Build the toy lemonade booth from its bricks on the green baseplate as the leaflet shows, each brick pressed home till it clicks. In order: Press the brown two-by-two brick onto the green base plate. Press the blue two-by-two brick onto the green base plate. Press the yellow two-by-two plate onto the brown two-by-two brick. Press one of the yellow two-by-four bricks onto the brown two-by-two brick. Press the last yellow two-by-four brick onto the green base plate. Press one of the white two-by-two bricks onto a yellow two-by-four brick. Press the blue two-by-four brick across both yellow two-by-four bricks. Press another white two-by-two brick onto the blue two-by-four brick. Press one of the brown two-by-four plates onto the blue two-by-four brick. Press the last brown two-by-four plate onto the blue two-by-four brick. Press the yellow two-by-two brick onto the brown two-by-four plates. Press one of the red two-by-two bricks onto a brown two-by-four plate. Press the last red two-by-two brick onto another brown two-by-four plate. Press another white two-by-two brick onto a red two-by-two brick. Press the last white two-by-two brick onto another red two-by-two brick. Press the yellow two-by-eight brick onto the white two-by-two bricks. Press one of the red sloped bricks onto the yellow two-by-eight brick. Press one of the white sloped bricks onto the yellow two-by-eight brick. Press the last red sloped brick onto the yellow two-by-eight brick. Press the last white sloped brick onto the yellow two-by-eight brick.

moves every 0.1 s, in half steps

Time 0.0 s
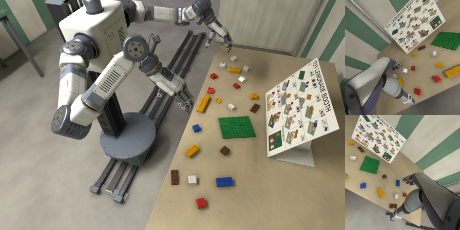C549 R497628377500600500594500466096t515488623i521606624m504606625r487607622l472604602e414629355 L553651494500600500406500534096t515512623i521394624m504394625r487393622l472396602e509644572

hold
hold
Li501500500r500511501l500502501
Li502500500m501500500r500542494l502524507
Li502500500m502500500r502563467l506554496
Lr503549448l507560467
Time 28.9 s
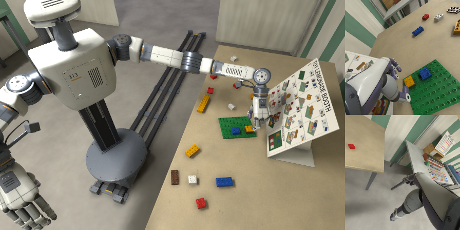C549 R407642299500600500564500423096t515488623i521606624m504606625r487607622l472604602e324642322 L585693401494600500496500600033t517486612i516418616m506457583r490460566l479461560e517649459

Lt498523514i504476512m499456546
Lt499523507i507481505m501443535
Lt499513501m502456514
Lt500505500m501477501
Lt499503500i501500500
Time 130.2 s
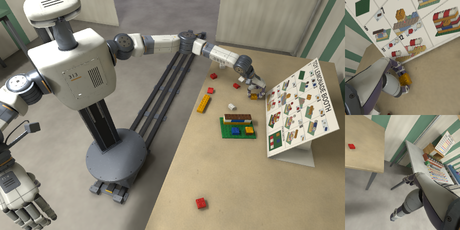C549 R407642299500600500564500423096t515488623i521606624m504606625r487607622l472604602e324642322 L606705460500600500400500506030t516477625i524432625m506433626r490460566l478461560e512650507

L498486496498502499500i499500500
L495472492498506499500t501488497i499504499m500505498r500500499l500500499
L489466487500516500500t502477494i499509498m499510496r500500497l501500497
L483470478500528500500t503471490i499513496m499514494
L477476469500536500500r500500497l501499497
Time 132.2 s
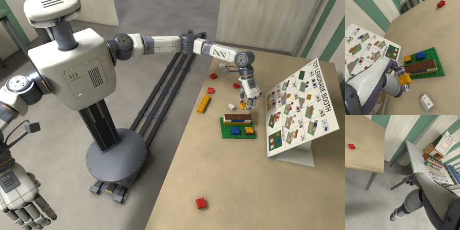C549 R407642299500600500564500424096t515488623i521606624m504606625r487607622l472604602e324642322 L581689426500600499469500595026t516474624i523433625m507434625r490457556l478459551e514649502

L469490458499542502500
L469492458499540502500
L474496463500536500500
L478502470500528500500
L487510483502518501500
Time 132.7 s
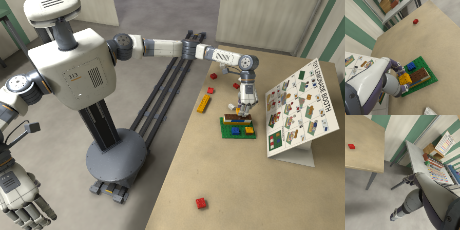C549 R407642299500600500564500423096t515488623i521606624m504606625r487607622l472604602e324642322 L574687416499600499501501600026t516474624i523433625m507434625r490457556l478459551e516651492

L495516492
hold
L498506499
hold
hold
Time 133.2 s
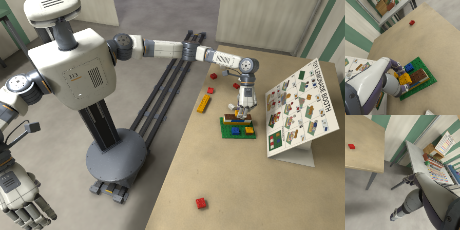C549 R407642299500600500564500424096t515488623i521606624m504606625r487607622l472604602e324642322 L573690415498600500504500600026t516474624i523433625m507434625r490457556l478459551e517652491

hold
L502504501497502501500
L502506501496504500500
L500508500
L500506500
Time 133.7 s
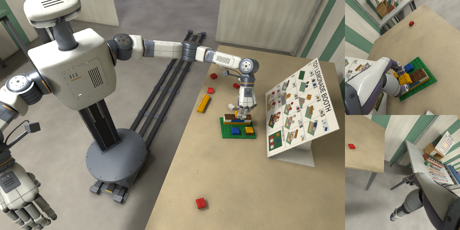C549 R407642299500600500564500423096t515488623i521606624m504606625r487607622l472604602e324642322 L573691415498600498506502600026t516474624i523433625m507434625r490457556l478459551e516652491

L499506502
L499508502
L500512500
L500516500
L500522500
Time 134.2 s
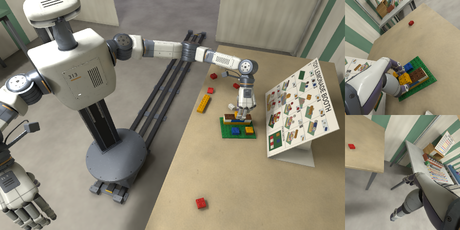C549 R407641299500600500564500424096t515488623i521606624m504606625r487607622l472604602e324642322 L573692415499600497506503600026t515474624i523433625m507434625r490457556l478459551e516653491

L502528501
hold
hold
hold
L500512500500500500500t502479494i499511497m499511496
L500502500t501493499i500504499m500504499
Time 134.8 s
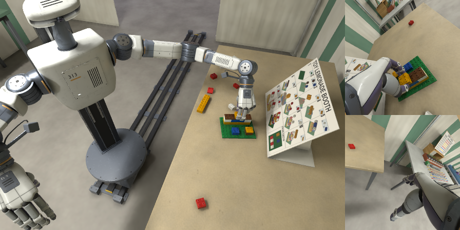C549 R406642299500600500564500423096t515488623i521606624m504606625r487607622l472604602e324642322 L573693415499600497506503600026t515474624i523433625m507434625r490457556l478459551e516653491

L500498500t500501500i500499500m500499500
L500494500t500503500i500497500m500497500
L500484500t500504500i499495500m500495500
L499470497498500499500t500512500i500487500m500486500r500502504l500501504
L494456487t500510500i500489500m500489500r500501503l500501503
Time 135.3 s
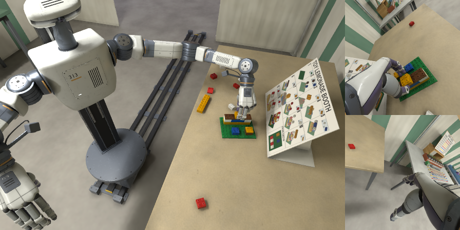C549 R407642299500600500564500423096t515488623i521606624m504606625r487607622l472604602e324642322 L573690415499600497506503600040t515481624i523426626m507426626r490458557l478459552e516653492

L484448472500498500500t500506500i500494500r500502506l501502506
L469460443500494500500i500499500r500500504l500500503
L455478416500492500500r500500504l500500503e505498473
L449498403502492501500r500500502l500500502e504504463
L448508400502492501500r500500502e505506454
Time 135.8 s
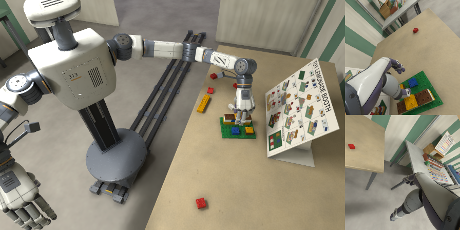C549 R407642299500600500564500423096t515488623i521606624m504606625r487607622l472604602e324642322 L565682400499600497501503600053t515487624i523420626m507419626r490459564l478460558e517651486

L447516402500492500500
L449514403500492500500r500501501l501500501
L448514405500490500500r500501501
L447516402501490498500r500501501
L447518402501492498500
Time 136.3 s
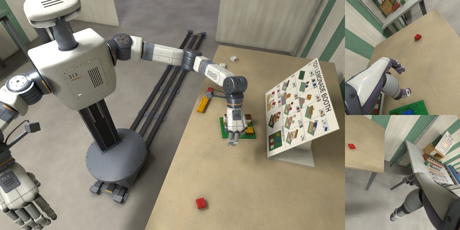C549 R407642299500600500564500423096t515488623i521606624m504606625r487607622l472604602e324642322 L552686376500600498493502600053t515487624i523420626m507419626r490460566l479460559e517654472

L449516403500492500500
L449514403500492500500
L449514403500492500500e486500428
L447516402501492498500
L449516403501492498500
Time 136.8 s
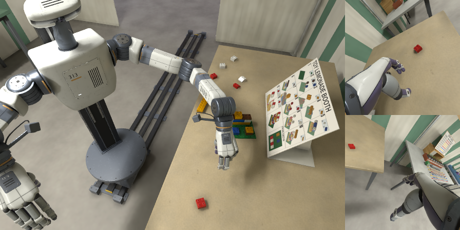C549 R407642299500600500564500423096t515488623i521606624m504606625r487607622l472604602e324642322 L539690351500600499486501599053t515487624i523420626m507419626r490460566l479460559e514655453

L447516402500492500500
L449514403500490500500
L449516403499490497500
L448518405499492497500
L453518415500494500500
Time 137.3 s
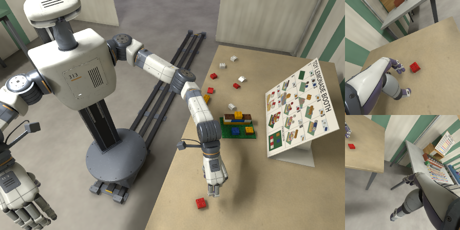C549 R407642299500600500564500423096t515488623i521606624m504606625r487607622l472604602e324642322 L526694327500600499479501598053t515487624i523420626m507419626r490460566l479460559e504655431

L465518431500494500500
L474518454
L486516473499496497500
L496508488
L499504497
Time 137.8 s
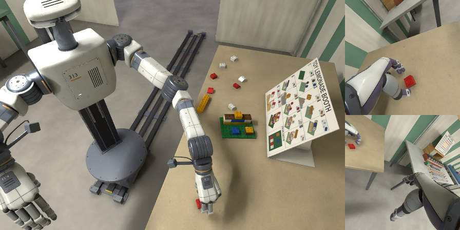C549 R407642299500600500564500424096t515488623i521606624m504606625r487607622l472604602e324642322 L520698316500600500476500597053t515487624i523420626m507419626r490460566l479460559e496654420

hold
hold
hold
L498520499501500503500t500495500i500505500m499505500
L498540499
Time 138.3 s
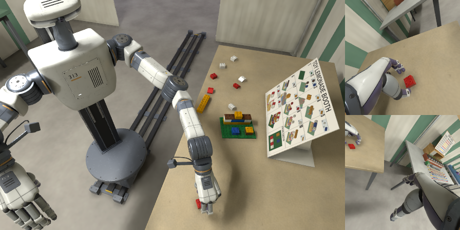C549 R407642299500600500564500424096t515488623i521606624m504606625r487607622l472604602e324642322 L520699316500600500476500597050t515486624i523421626m507420626r490460566l479460559e496655420

L498544499t500495500i500505500m500505500
L500532500t500496500i500505500m500505500
L500514500t500496500i500505500m500505500
Lt500496500i500506500m500505500
Lt500496500i500506500m500505500
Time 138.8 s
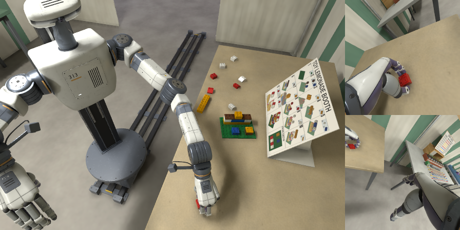C549 R407642299500600500564500423096t515488623i521606624m504606625r487607622l472604602e324642322 L520705316499600500476500597035t516479624i523430626m506429625r490460566l479460559e494657419

Lt499496500i500506500m500505500
Lt499496500i500506500m500505500
L500498500t500501500i500501500m500506500
L502484501t501489498i500505498m500504498r500500499e508486502
L506466506500502500500t502477494i499510497m500508496r500500497l500500498
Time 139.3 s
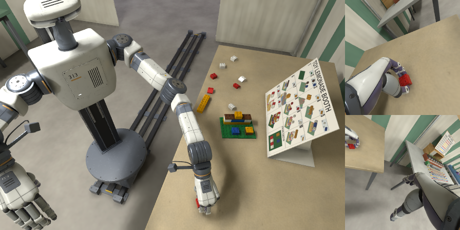C549 R407642299500600500564500423096t515488623i521606624m504606625r487607622l472604602e324642322 L520704316499600500476500597028t515478625i524435626m506435626r490460566l479460559e495657419

L518450525500504500500t503469489i498513495m499511494
L531446549500506500500t503471490i498514495r500500497l501500497
L548454574500506500500t503471490i498516495m499514494r500500497
L559468588499506502500t503472491r500500497l501500498
L564480595501508503500r500500497l500500498
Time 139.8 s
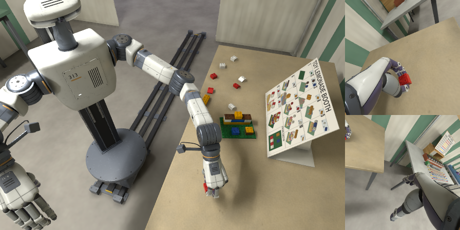C549 R407642299500600500564500424096t515488623i521606624m504606625r487607622l472604602e324642322 L529693329500600499480501598026t515475624i524435625m506434625r490460561l479460555e505655432

L563486597501508503500
L564486598500508500500m500514495r500499497l500500498e538498584
L564488598500508500500
L564488598502508501500l500499498
L563488597501508503500
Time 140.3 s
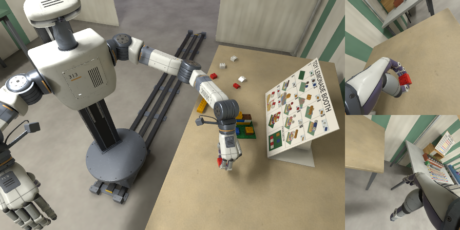C549 R407642299500600500564500423096t515488623i521606624m504606625r487607622l472604602e324642322 L545690354499600500486500599026t515475624i524435625m506434625r491460557l479460552e514655453

L564488595499508502500r499499499
L563488597500508500500
L564486598500508500500r500499499l500499499
L564486598502508501500
L566488599502508501500e509480547
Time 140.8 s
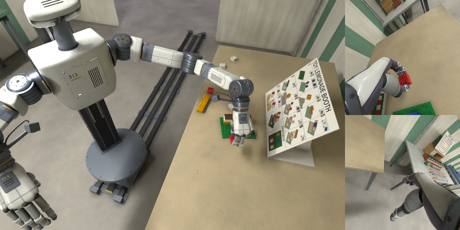C549 R407642299500600500564500424096t515488623i521606624m504606625r487607622l472604602e324642322 L561686378499600499493501600026t515475624i524435625m507434625r490458556l478458551e517654468

L564490595502508501500r499498500
L565488596500508500500
L565488596499508502500
L563492597500508500500
L562498594500508500500
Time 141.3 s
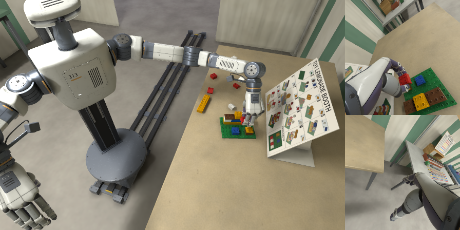C549 R407642299500600500564500423096t515488623i521606624m504606625r487607622l472604602e324642322 L577684402498600499501501600026t515475624i524435625m507434625r489457556l478458551e518649476

L551512578500506500500
L537526555502504501500
L519532530
L507526511
hold
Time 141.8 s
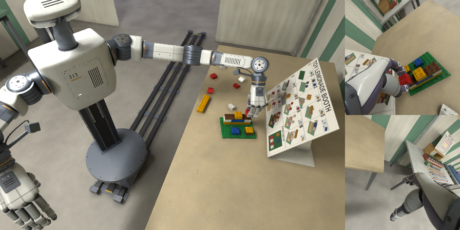C549 R407642299500600500564500423096t515488623i521606624m504606625r487607622l472604602e324642322 L585689415498600500504500600026t515475624i524435625m507434625r489457556l478458551e519648475

L500504500
hold
hold
L501504498499498497500
L499506497499494495500
L500508500
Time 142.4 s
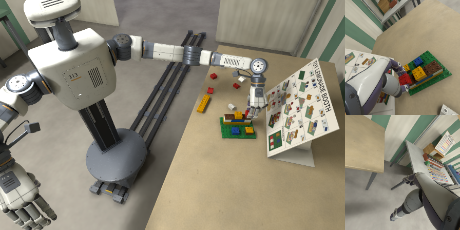C549 R407642299500600500564500424096t515488623i521606624m504606625r487607622l472604602e324642322 L585690414500600500502500600026t515475624i524435625m507434625r489457556l478458551e518650477

L499508502
L500506500
L500508500
L500512500
L500516500
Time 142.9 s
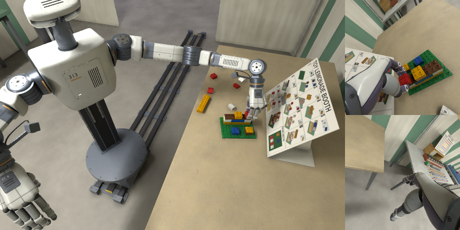C549 R407642299500600500564500424096t515488623i521606624m504606625r487607622l472604602e324642322 L585692415500600499501501600026t515475624i524435625m507434625r489457556l478458551e518651478

L500524500
L500530500
L500532500t504471490
Lt503471490
hold
hold
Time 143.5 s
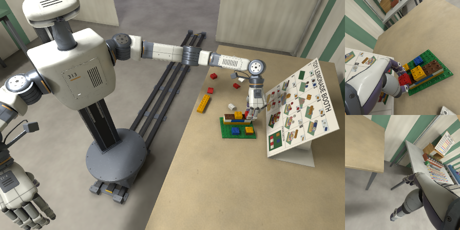C549 R406642299500600500564500423096t515488623i521606624m504606625r487607622l472604602e324642322 L585692414501600498501502600025t515476624i524436625m506435625r489457556l478458551e518651478

L500508500
L500488500502500504500
L500478500501500503500
L500472500
L499486502
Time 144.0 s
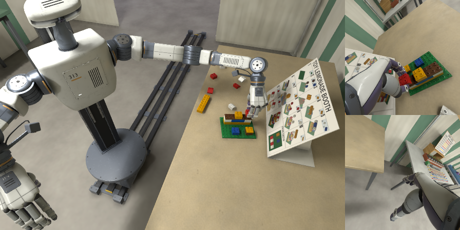C549 R407642299500600500564500424096t515488623i521606624m504606625r487607622l472604602e324642322 L585688415500600499501501600026t515476624i524435625m507434625r489457556l478458551e518650478

L500504500
L501512498
L501508498
hold
hold
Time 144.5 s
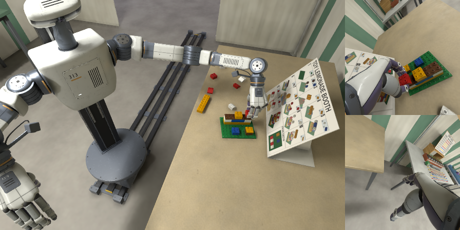C549 R407642299500600500564500423096t515488623i521606624m504606625r487607622l472604602e324642322 L585690414500600499501501600026t515476624i524435625m507434625r489457556l478458551e518650478

hold
L500504500
L499506502e499496509
L499506502
L499506502
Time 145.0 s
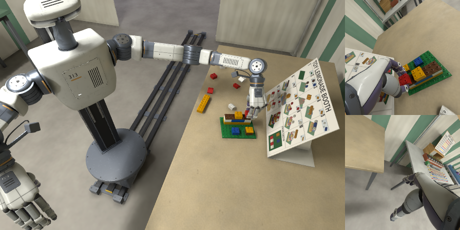C549 R407642299500600500564500424096t515488623i521606624m504606625r487607622l472604602e324642322 L585691415500600499501501600026t515476624i524435625m507434625r489457556l478458551e518650479

L500506500
L500508500
L500512500
L500516500
L500522500
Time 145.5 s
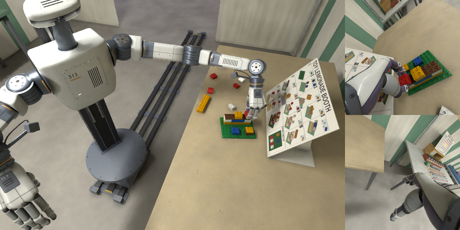C549 R407641299500600500564500424096t515488623i521606624m504606625r487607622l472604602e324642322 L585692415500600498501502600026t515476624i524436625m506435625r489457556l478458551e518650479

L500530500
hold
hold
hold
L503506499
L503486499502498501500
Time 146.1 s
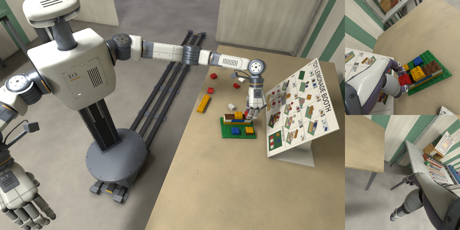C549 R406642299500600500564500423096t515488623i521606624m504606625r487607622l472604602e324642322 L585692414500600499501501600026t514476624i524436625m506435625r489457556l478458551e518651478

hold
L500492500
L498502499
L500506500
L503508499
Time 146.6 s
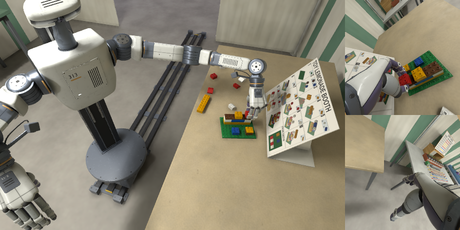C549 R407642299500600500564500423096t515488623i521606624m504606625r487607622l472604602e324642322 L585691414500600499500501600026t514476624i524436625m507435625r489457556l478458551e518650479

L502508501
L500512500
L497516501
L499524502
L500530500
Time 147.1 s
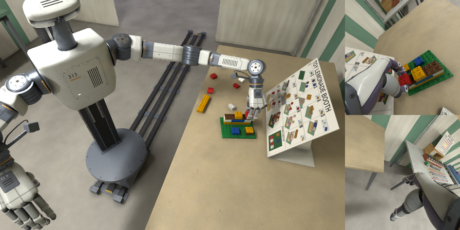C549 R406641299500600500564500424096t515488623i521606624m504606625r487607622l472604602e324642322 L585692414501600498500502600026t514476624i524436625m506435625r489457556l478458551e518651479

L500530500
hold
L502530501503502502500
hold
hold
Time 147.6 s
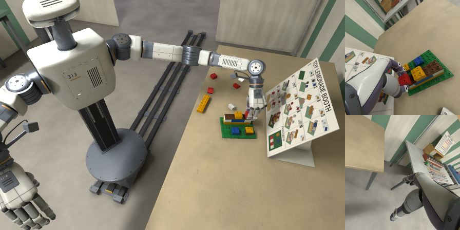C549 R406642299500600500564500423096t515488623i521606624m504606625r487607622l472604602e324642322 L585692414501600498500502600025t514476624i524436625m506435625r489457556l478458551e518651478

hold
L499508502
L499488502
L502478501
L500470500
L497486501
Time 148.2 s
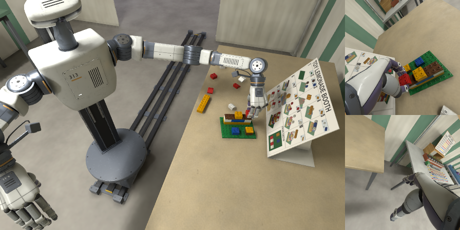C549 R407642299500600500564500424096t515488623i521606624m504606625r487607622l472604602e324642322 L585689414500600499500501600026t514476624i524436625m507435625r489457556l478458551e518650478

L499504502
L502514501
L501508498
hold
hold
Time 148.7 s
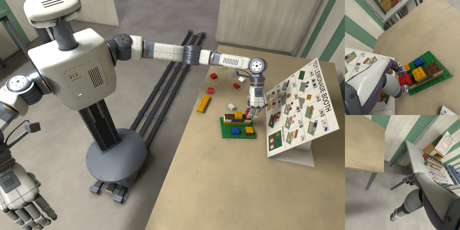C549 R407642299500600500564500424096t515488623i521606624m504606625r487607622l472604602e324642322 L585690414500600499500501600026t514476624i524436625m507435625r489457556l478458551e518650479

hold
L500502500
L500506500
L499506502
L500506500
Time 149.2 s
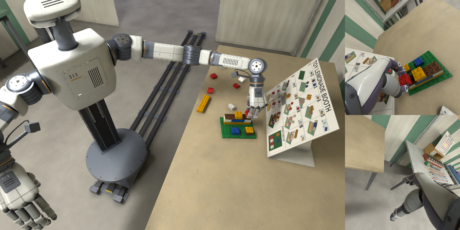C549 R407642299500600500564500423096t515488623i521606624m504606625r487607622l472604602e324642322 L585690414500600499500501600026t514476624i524436625m507435625r489457556l478458551e518650479

L500508500
L500510500
L500512500
L500514500
L500520500t502471490
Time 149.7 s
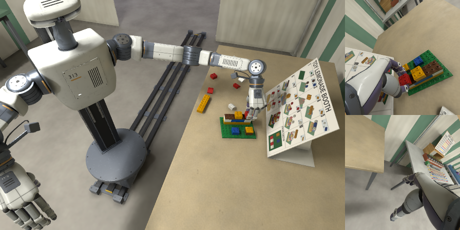C549 R407642299500600500564500424096t515488623i521606624m504606625r487607622l472604602e324642322 L585692414500600499500501600026t514476624i524436625m506435625r489457556l478458551e518651479

L500526500499500502500
L500526500
hold
hold
L500510500t501485497i499507498m500507498
L500502500499500502500t501500500i500501500m500501500
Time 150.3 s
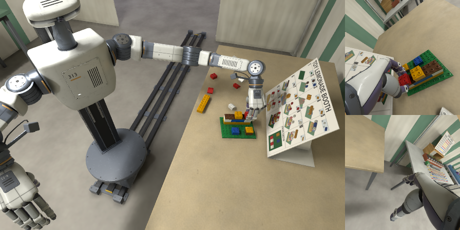C549 R406642299500600500564500423096t515488623i521606624m504606625r487607622l472604602e324642322 L585693414500600497500503600026t514476624i524436625m507435625r489457556l478458551e518652479

L500498500t500502500i500498500m500498500
L500496500t500503500i500496500m500496500
L500486500t500508500i500488500m500489500r500501502l500501501
L498476499r500502506l501503503
L500462500t501502500i500494500m500494500r500501504l501502505
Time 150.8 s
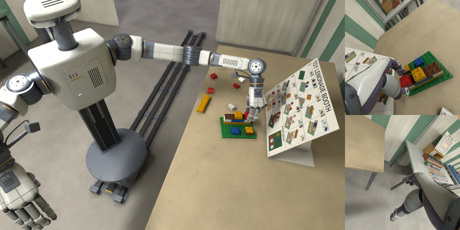C549 R407642299500600500564500423096t515488623i521606624m504606625r487607622l472604602e324642322 L585690414499600497500503600045t514485624i524425626m507425626r490458559l478460552e518651479

L500454500m500499500r501503504
L500454500r501502504l500500502
L500464500l500500502
L500480500t500499500
Lr499499501l500500502
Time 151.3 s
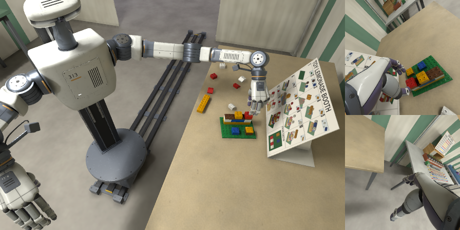C549 R407642299500600500564500424096t515488623i521606624m504606625r487607622l472604602e324642322 L585681414500600497500503600045t515483624i524424626m507424626r491460565l478461557e519647479

Lr499499501
Ll500500502
Lr500500501l501500501
B499502499
L500500500 B495509496
B489519491
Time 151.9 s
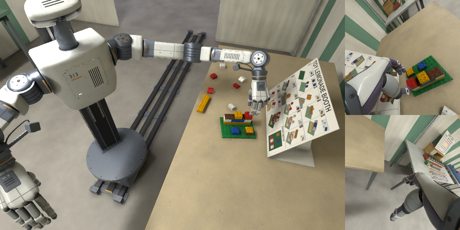C549 R406642300500600500564500423096t515488623i521606624m504606625r487607622l472604602e324642323 L585681415500600497501503600044t515483624i524424626m507424626r490460566l479461559e519647480

B483529486
B478538481
B473544478
B469549475
B466553473
